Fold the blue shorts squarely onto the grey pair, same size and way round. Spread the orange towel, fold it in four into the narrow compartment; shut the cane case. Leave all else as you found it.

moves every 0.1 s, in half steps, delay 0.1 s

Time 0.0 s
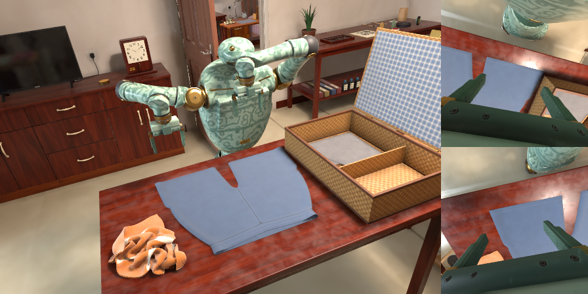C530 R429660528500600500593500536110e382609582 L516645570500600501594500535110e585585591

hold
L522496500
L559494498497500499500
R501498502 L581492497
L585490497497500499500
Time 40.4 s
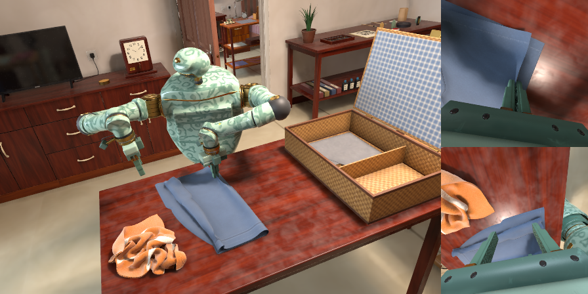C530 R407660493513599505464500593069e349626539 L473699527500600500589500546002e542622523

L512498507
L512500507500504500500
L512500507
hold
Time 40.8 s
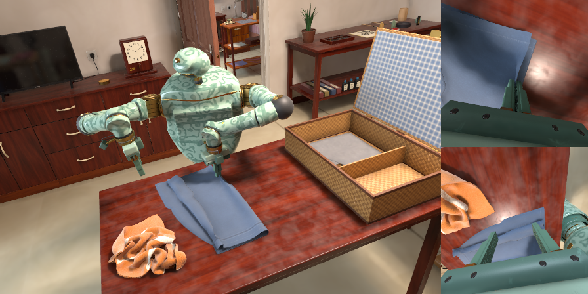C530 R407660493513599505464500593069e349626539 L476699528500600500590500543002e545622523

L504498503
hold
hold
hold
R533514495499500503507
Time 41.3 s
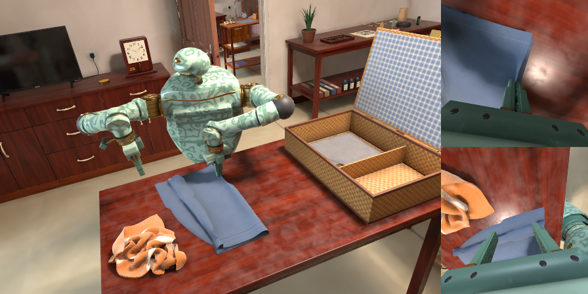C530 R407660493513599505464500593069e349626539 L477699529500600500590500543002e546622524

R565530488498498505513
R580536486496498506500 L503500501500502500500
R578534487495498504506
R576534488497498504500
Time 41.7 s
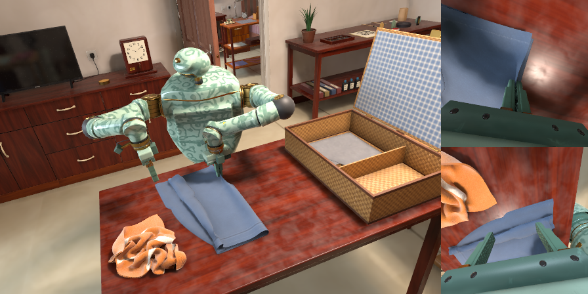C530 R421666491509599504463500593088e357628532 L477699528500600500591500542002e546622524

R576534488497498504506
R579536489497498504500
R578536487496498506506
R578534487
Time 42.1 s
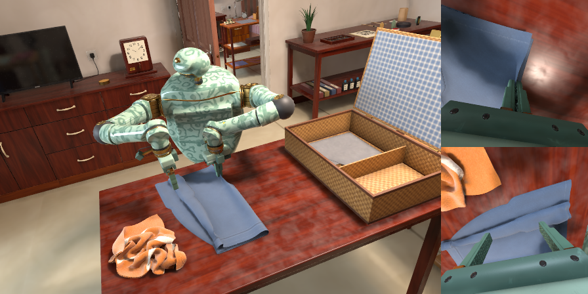C530 R438674488506600503462500592100e370631524 L477699529500600500591500542002e546622524

R576534488497498504500
R573542491496498506500
R570550497495496507500
R567552501495496507500
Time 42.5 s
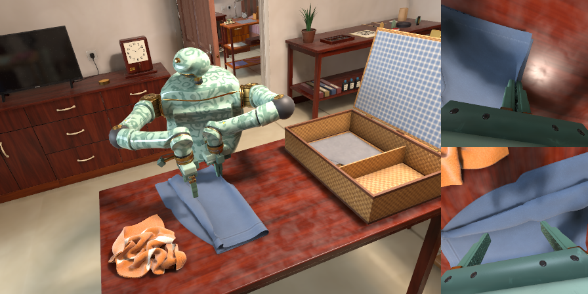C530 R454684486501600501460499592100e387634518 L477699529500600500591500542002e546622524

R564550498495496507500
R539542499
R513530500
R501524502 L498498501
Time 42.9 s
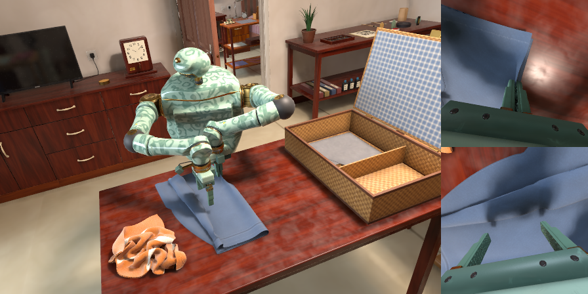C530 R465694486497600499458499591100e400640516 L477699529500600500591500542002e546622524

R501524502
R503526501
R500524500
R488514497
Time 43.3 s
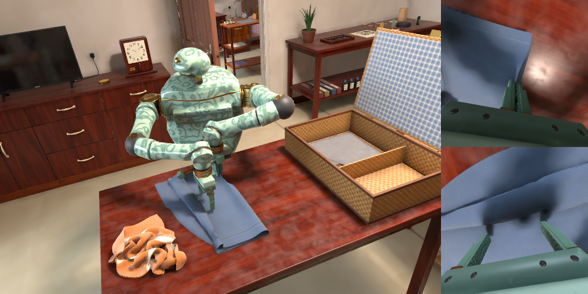C530 R466699486497600499458500591100e401644517 L477699528500600500591500542002e546622524

R477504493
R472498493
R472498493
R471498492
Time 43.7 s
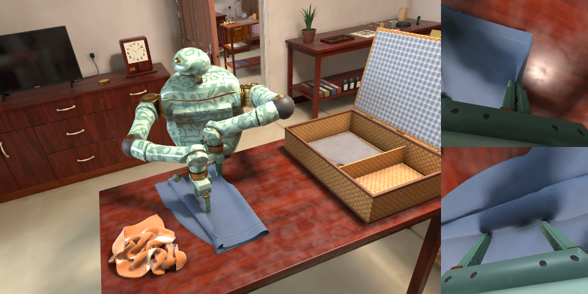C530 R460701484497600499458500591100e397646517 L477699528500600500591500542002e546622524

R471498492
R472498493
R472498493
R472498493
